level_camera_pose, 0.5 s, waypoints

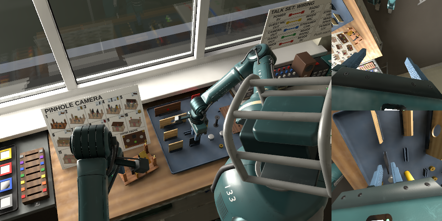R 116 1144 790, -1 100 0, -33 0 95, 24. L -140 659 299, 0 100 0, -28 0 -96, 110. Base. Camera 1226, -1 77 63, 100 2 0
R529786448499600500467500595024 L465665325500600500472500404110 B500500500

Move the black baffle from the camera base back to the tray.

R529790448499600500467499595024
